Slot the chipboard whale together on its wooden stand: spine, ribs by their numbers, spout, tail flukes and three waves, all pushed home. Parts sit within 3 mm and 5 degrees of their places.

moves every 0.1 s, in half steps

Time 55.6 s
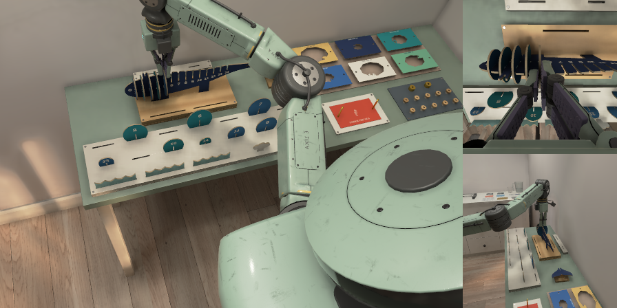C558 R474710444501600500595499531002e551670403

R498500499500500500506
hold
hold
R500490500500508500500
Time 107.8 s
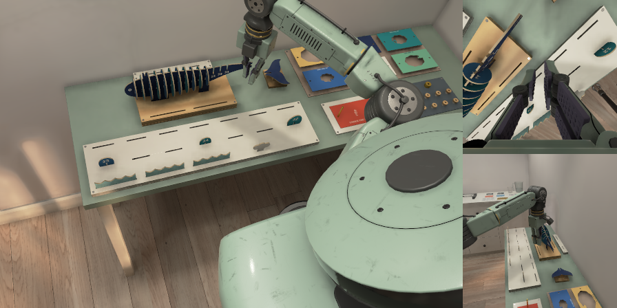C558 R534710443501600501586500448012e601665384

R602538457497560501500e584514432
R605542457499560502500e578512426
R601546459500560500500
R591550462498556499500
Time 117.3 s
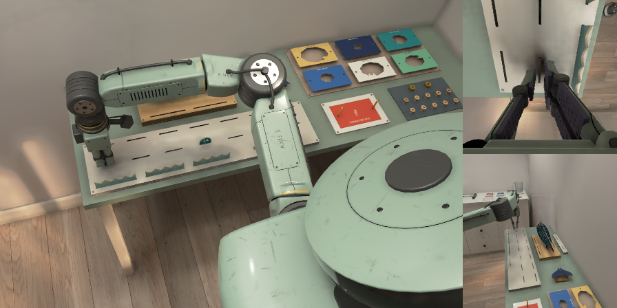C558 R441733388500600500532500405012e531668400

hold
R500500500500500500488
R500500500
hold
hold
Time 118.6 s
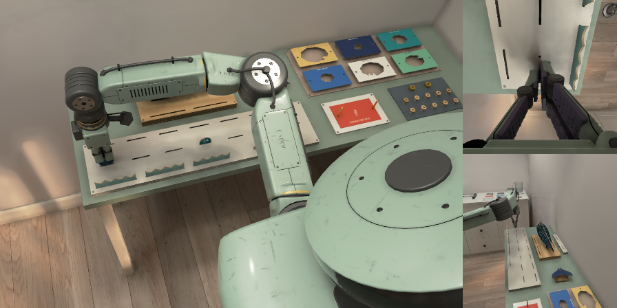C558 R441730388500600500532500405002e531666400

R537438533498474499500e537474499
R558442556498460499500e557484504
R575450572500452500500e574496506
R583456579500448500500e577502505
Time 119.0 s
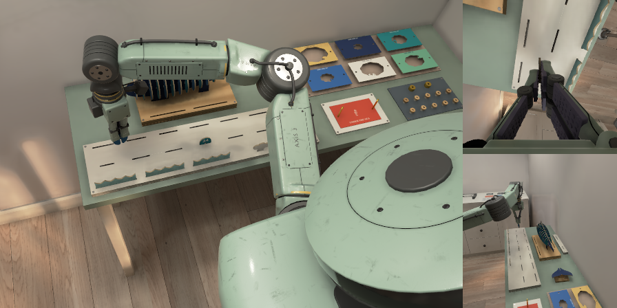C558 R453716399500600500556500417002e543663400

R585458582501446498500e572502502
R585462582501448498500e566502499
R585464582501448498500e561502496
R587464583501446498500e557504495
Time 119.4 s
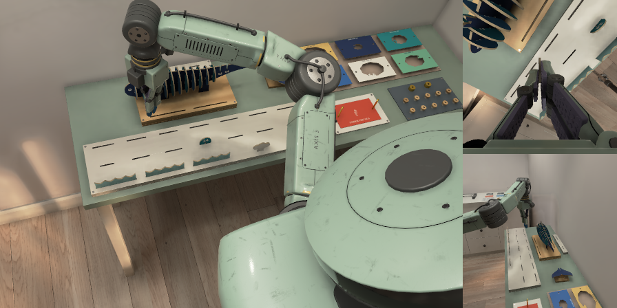C558 R471708417500600500584500445002e559663400

R583466581501446498500e548504494
R586468585501446498500e544504494
R588470586501446498500e538504493
R589476584501446498500e533504493
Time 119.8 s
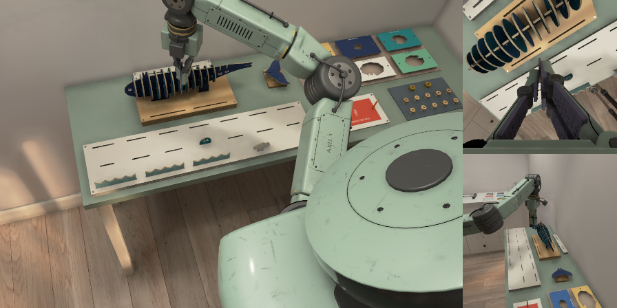C558 R487701433500600500597500477002e569665399

R589482584501446498500e531492489
R585490582500448500500e525482488
R577498576500452500500e518492492
R557518558501462498500e514510499
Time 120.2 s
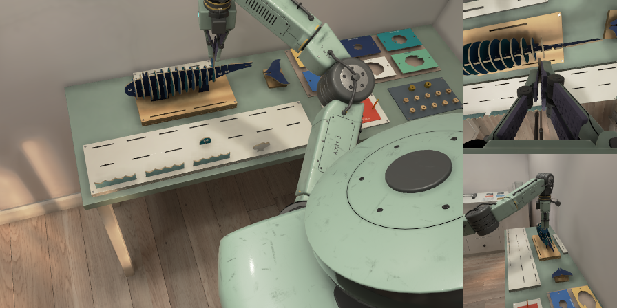C558 R506698450500600499599500515002e574663397

R536534538501472498500
R516526517503486499500
R504510505
hold
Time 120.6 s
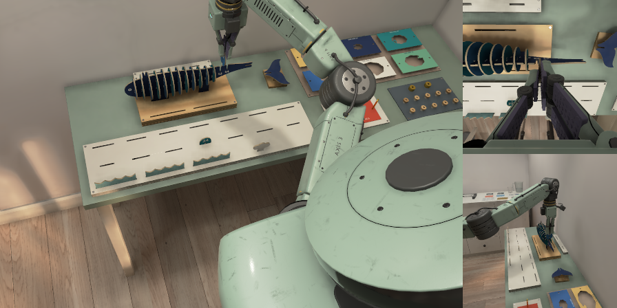C558 R513703457501600500595499531002e576666397

hold
R500504500
R500510500
R496518500
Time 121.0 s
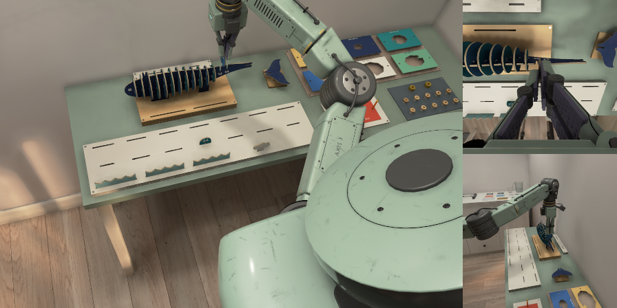C558 R513704457501600501595499531002e576667398

R492524498
R493528496
R496530498
R498532499
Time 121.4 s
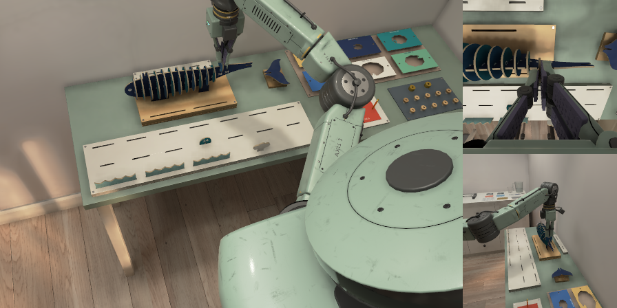C558 R512709457501600501595499531002e577670398

R498532499e504510502
R498522499
hold
hold
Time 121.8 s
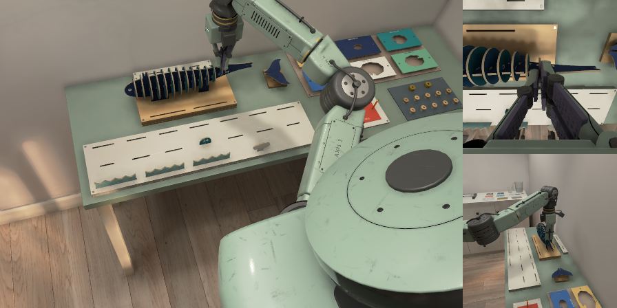C558 R512713457501600501595499531002e578671398

R498502499500498500510
R498502499500498500506
hold
hold
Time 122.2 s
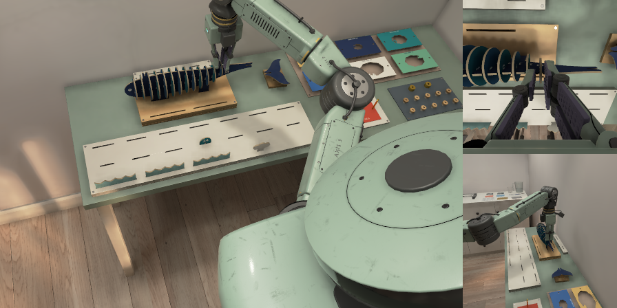C558 R512713457501600501595499532012e578671398

R500496500500504500500
R502484501500516500500
R502472501500530500500
R512478502500536500500
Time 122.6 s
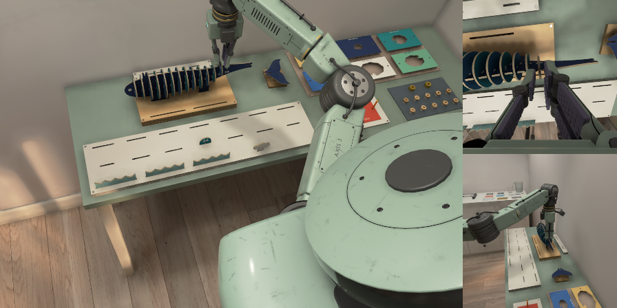C558 R512709457501600500599499517012e577670398

R523494503500536500500
R519506503500522500500e515496492
R506510501500508500500
R500516500
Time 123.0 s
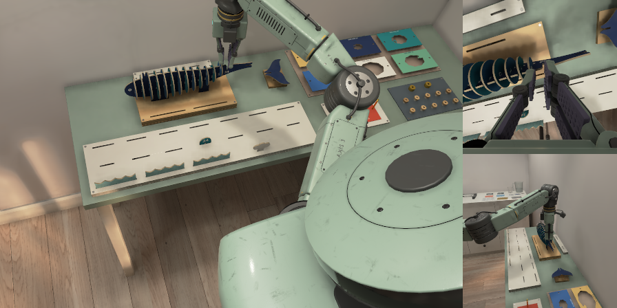C558 R515710457501600500600499503012e579669397

R500522500
R500520500
R498516499
hold
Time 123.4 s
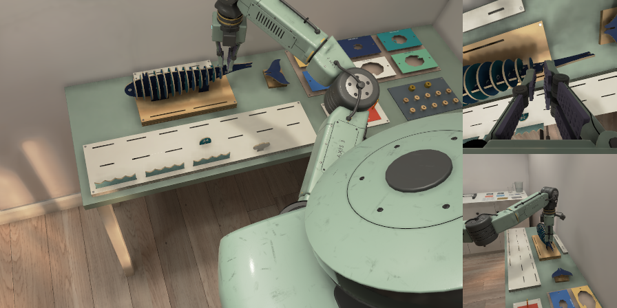C558 R515713457501600500600499503012e580671397

hold
R499506502
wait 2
R500492500
R499478497500502500500
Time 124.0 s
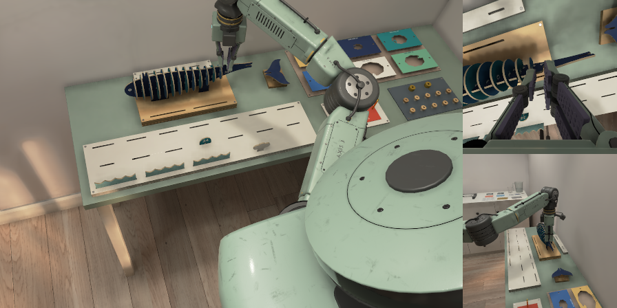C558 R515713457501600500600499503012e579671397

R494464474500520500500
R489462449500540500500e514470487
R483482430500552500500e528476481
R481510417500558500500e532488483
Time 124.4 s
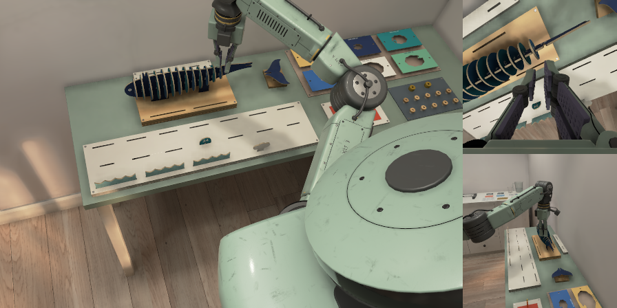C558 R513707448501600501598499479012e583666395

R480528414499558502500e534496484
R481536417499558502500e531498485
R483542418497558501500e525498486
R483546418497558501500
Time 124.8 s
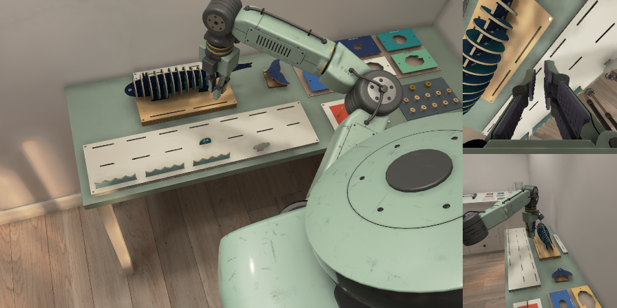C558 R509714430501600501580500440012e589665391

R482548420499560502500
R483550423499558502500e514498491
R485556431499556502500e506494494
R487558441497552501500
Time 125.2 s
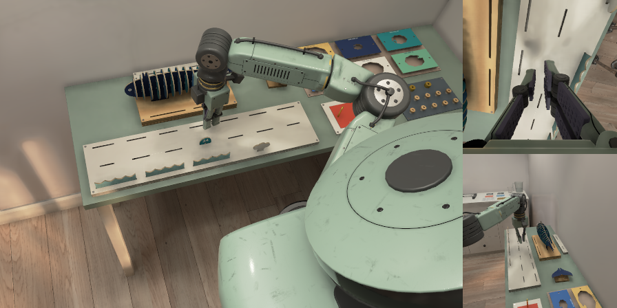C558 R505725413500600501547501412012e592664390

R492554464497536501500
R496546486500518500500
R499528497
hold
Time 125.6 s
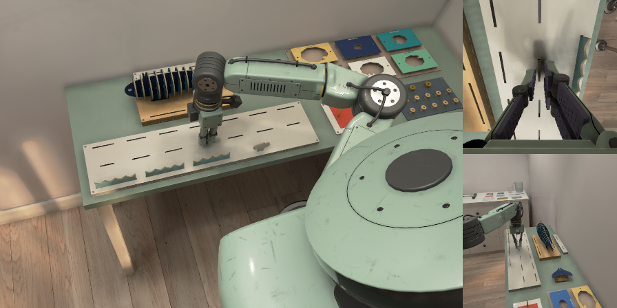C558 R504734409500600500531500405012e592667391

hold
hold
R499500502500500500488
hold
R500500500
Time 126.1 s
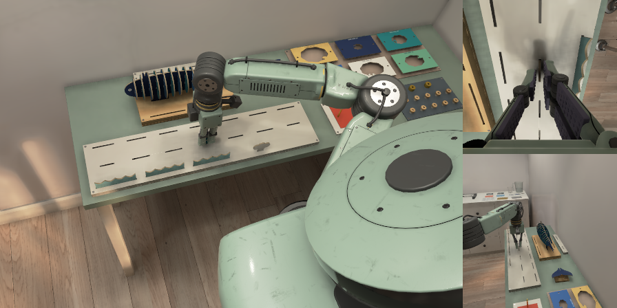C558 R504734409500600500531500405010e592667391

hold
R500496500
R500480500
R501462503500498500500e499480493
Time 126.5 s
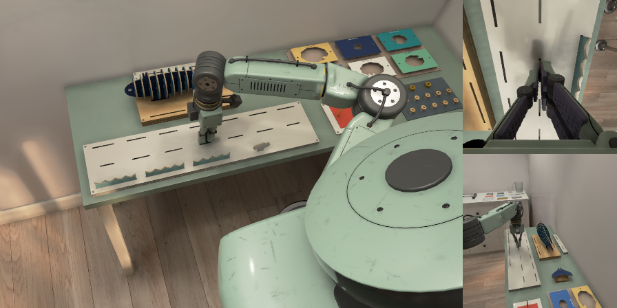C558 R504733409500600500531500405003e592666390

R505446512500484500500e500478491
R508438523498468499500e500486496
R511440542498454499500e497496501
R514450555500446500500e495504504
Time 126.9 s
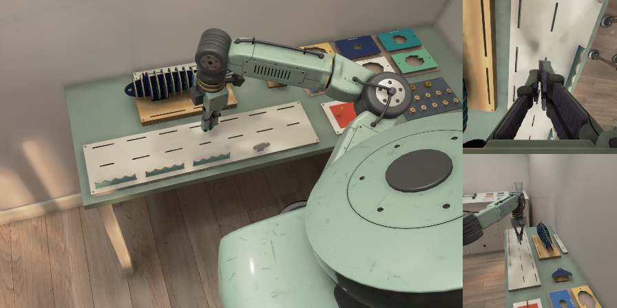C558 R505722412500600500546500411002e592663389

R517456561500444500500e494508506
R518456564501442498500e489504508
R519458565501442498500e486502509
R518460564501442498500e484502509
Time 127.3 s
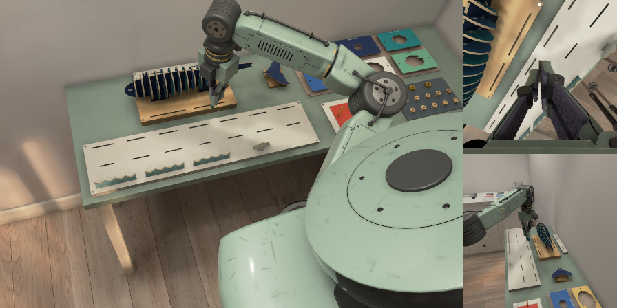C558 R509711427501600499582499442002e590665391

R520460568500442500500e481502510
R519464567502442501500e478500511
R519466569503442499500e475500512
R519472569503444499500e469498515
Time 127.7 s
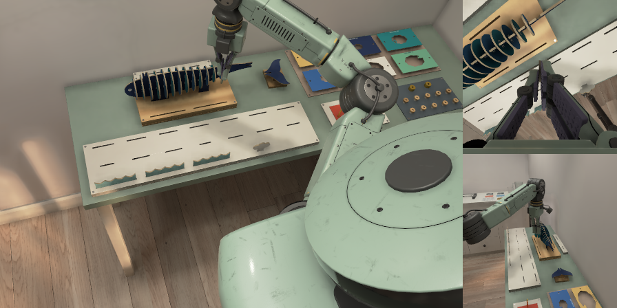C558 R513702442501600500598499482002e585665393

R520480572501442498500e471500512
R520492572501442498500e467504514
R516514559503450499500e480514512
R511534538502462501500e493520510
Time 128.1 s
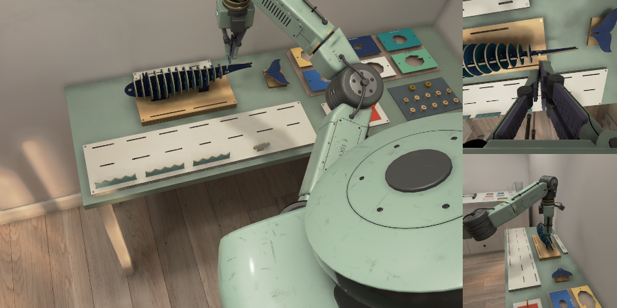C558 R517701456501600500598499522002e579666396

R506528519502478501500
hold
R500500500
hold
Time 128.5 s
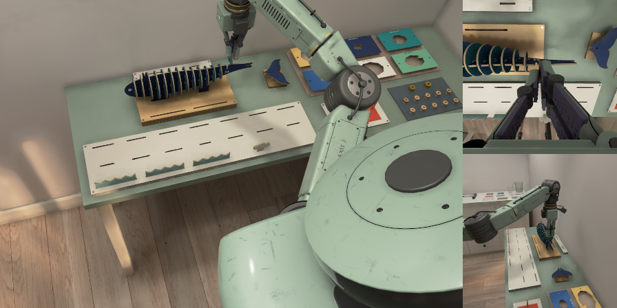C558 R518704459501600501595499531002e579668397

hold
R499504502
R499510502
R497514501
R494518499
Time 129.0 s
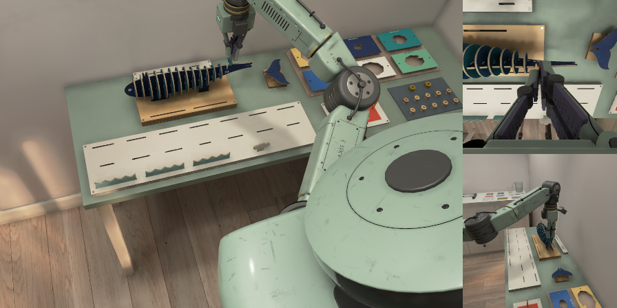C558 R518706459501600500595499531002e579669397

R492522498
R492528498
R496528498
R498524499
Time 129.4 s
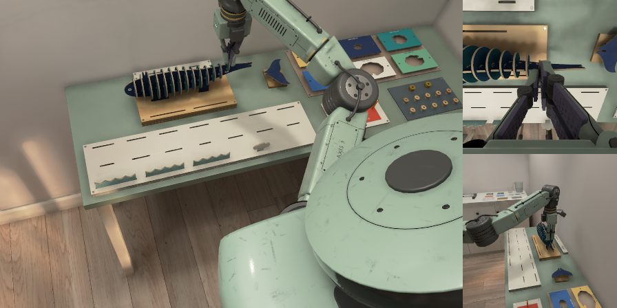C558 R517710459501600501595499531002e580672398

hold
hold
R500502500
hold
R500502500500500500510
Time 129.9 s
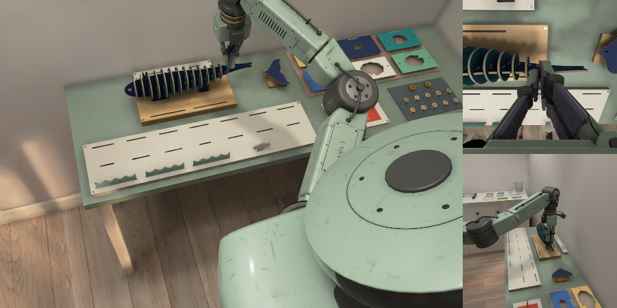C558 R517713459501600501595499531002e580673398

R500502500500500500506
hold
hold
R500496500500502500500
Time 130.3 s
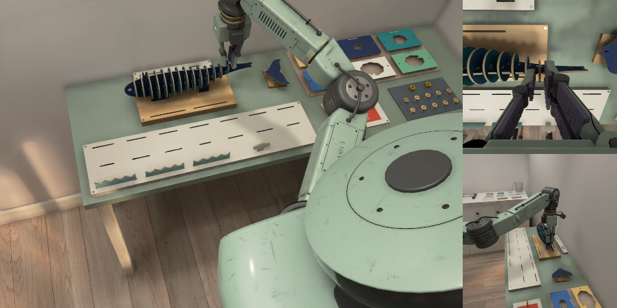C558 R517713459501600501595499531012e580673398

R499484502500516500500
R502472501500530500500e491476500
R513478500500536500500
R524494502500536500500
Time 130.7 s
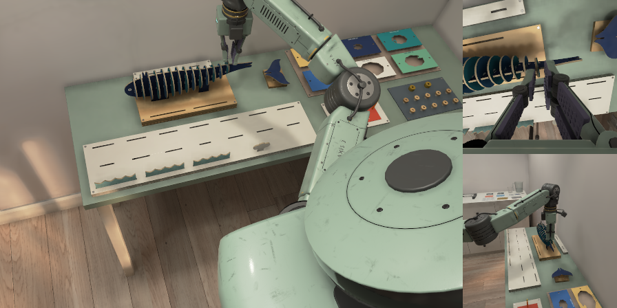C558 R518709459501600501599499510012e580670397

R519508503500524500500
R504512500
R498516499
R500520500
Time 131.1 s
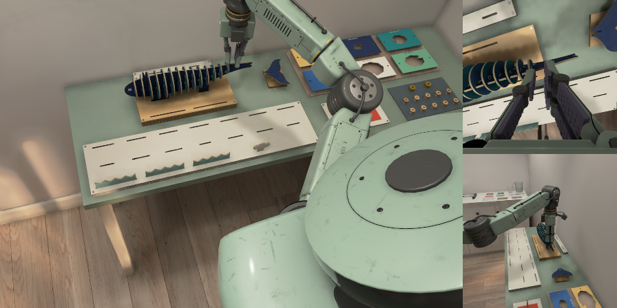C558 R520711459501600501600499503012e582671397

R500520500
R497514501
R499508502
hold
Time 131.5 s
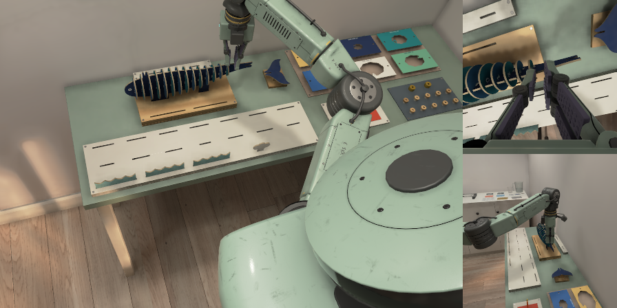C558 R520713459501600501600499503012e582673397

hold
hold
R498490499
R500476496498502499500
R510464473500520500500e516474488
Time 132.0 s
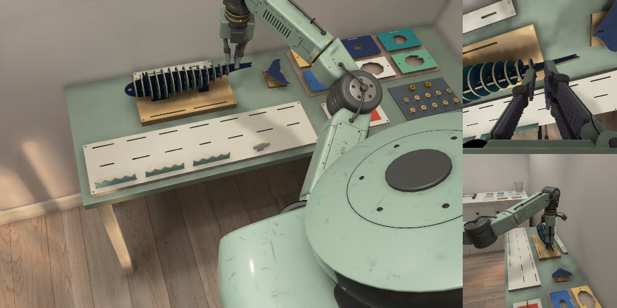C558 R520711459501600500600499503012e581672397

R522462446500540500500e545470472
R535480423500552500500e568482462
R539504410500558500500e578496456
R541524404499560502500e585504448
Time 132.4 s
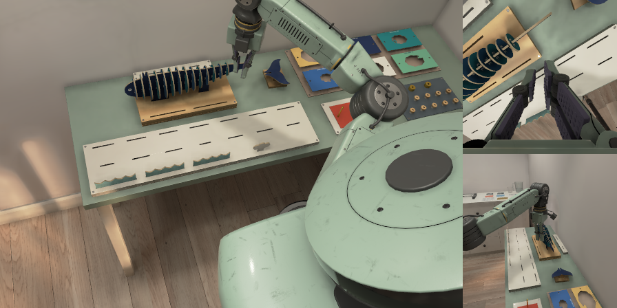C558 R525707446501600501596499473012e595668389

R540532405499560502500e576506448
R541538404497562501500e571504445
R538542409497560501500e564504444
R538546409497560501500e561508442
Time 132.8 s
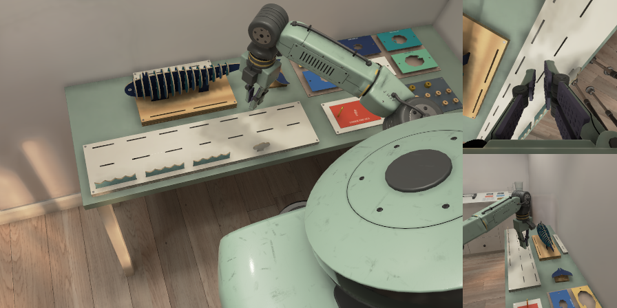C558 R534715424500600501571500430012e610669377

R536550413497560501500e557508440
R532556424497558501500e547510446
R527562437497552501500e538514455
R516562461499532502500e524520472
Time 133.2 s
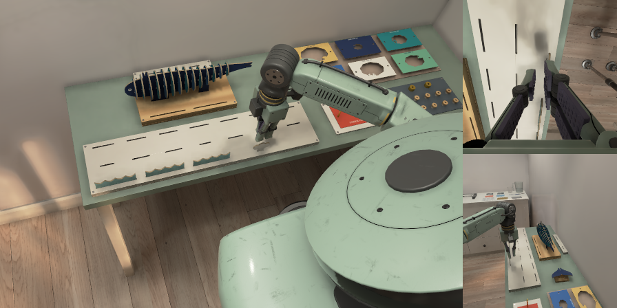C558 R541727407500600500536500407012e621671365

R505550487
R501530498498502499500
R500510500
hold
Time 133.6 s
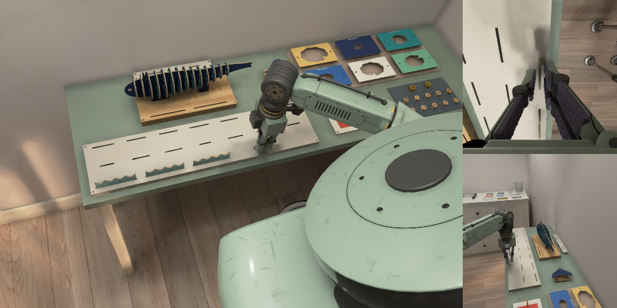C558 R542734406500600500531500405012e622674365

hold
R500500500500500500488
hold
hold
hold
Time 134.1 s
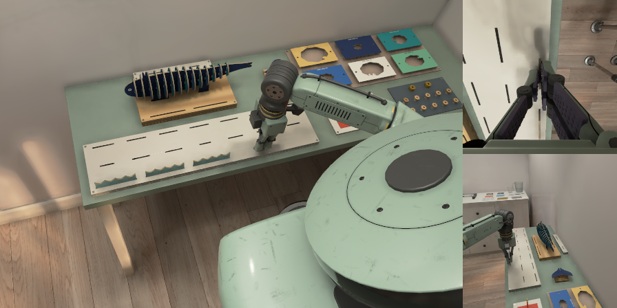C558 R542734406500600500531500405003e622674365

hold
hold
hold
hold
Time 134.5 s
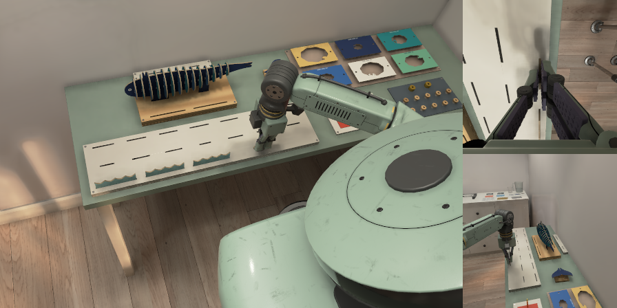C558 R542734406500600500531500405003e622674365

R500490500
R500470500
R488450505500492500500
R467436514500476500500e471470528
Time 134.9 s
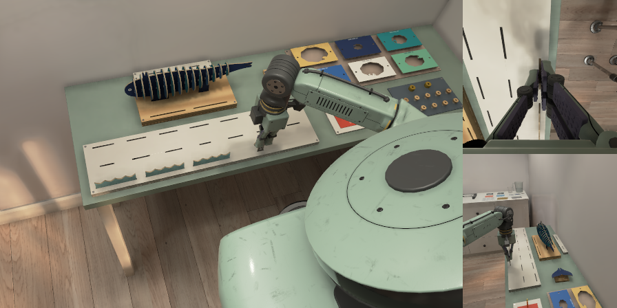C558 R541728406500600500533500406003e622672365

R440432527500460500500e448468554
R414436538500450500500e426472574
R399442543500442500500e410480583
R394444545500440500500e400484580
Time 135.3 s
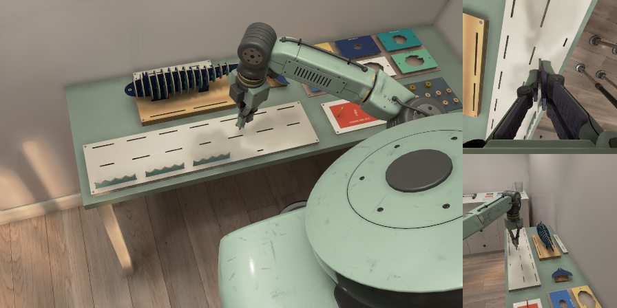C558 R524714413500600499564499423003e607666380

R393446547500440500500e396484571
R395450548502442501500e393484560
R393452547502442501500e391486550
R390452548502440501500e382488546
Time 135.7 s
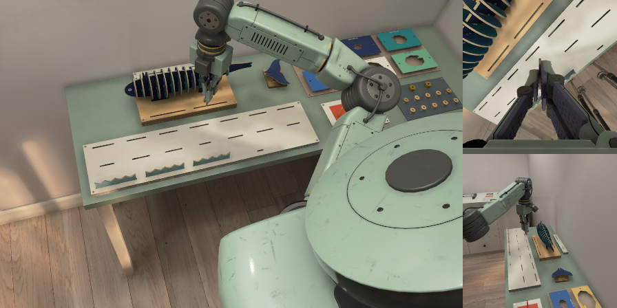C558 R501702423501600499591499459003e583662393

R389456549502440501500e378490537
R391462550502440501500e375490526
R388468551502440501500e369492516
R389480549504442500500e369496507
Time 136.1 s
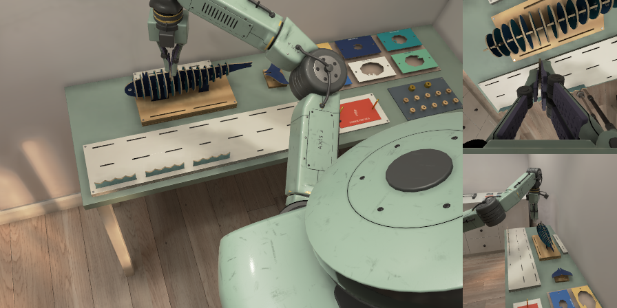C558 R477693434501600498600499502003e555660399

R407500541504452500500e391506500
R436524529504464502500e431516501
R465532519502478501500e468518501
R487520511502490501500
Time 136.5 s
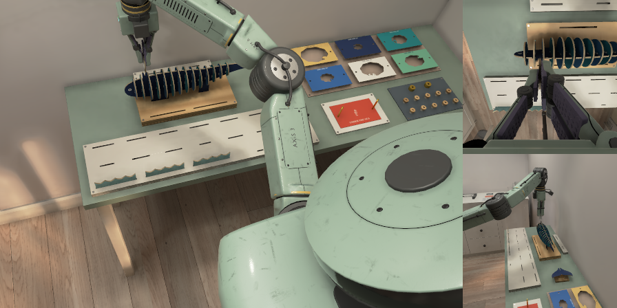C558 R462696440501600500595499531003e537662400

hold
hold
hold
R500506500
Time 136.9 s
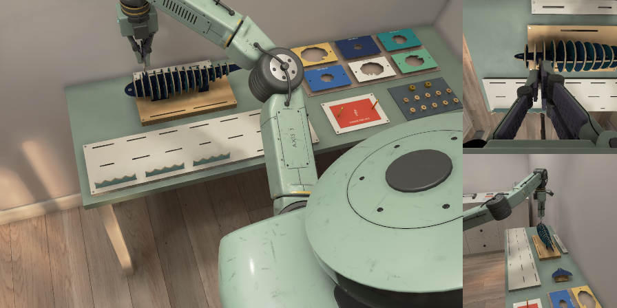C558 R462697441501600500595499532003e537663400

R500512500
R500516500
R500520500
R500522500
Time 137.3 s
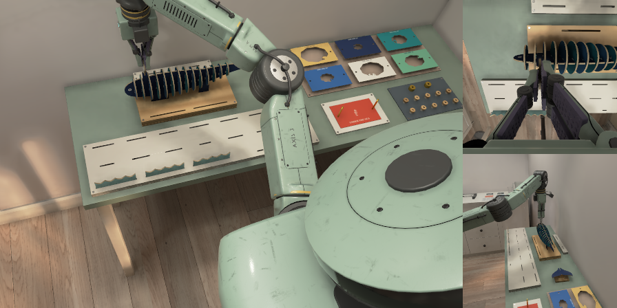C558 R462699441501600500595499532003e538664400

R502522501
R502522501
R502522501
R500518500
